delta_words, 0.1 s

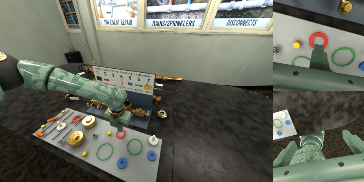R 304 92 94, 1 100 0, 94 0 -35, 110. L -83 440 282, -1 100 -1, 95 1 -32, 0. Base. Head 6 36. Camera 500, 0 59 81, 100 0 0

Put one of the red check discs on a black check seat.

R right 0 L down 29 tipaway 0 open 2 B500500500
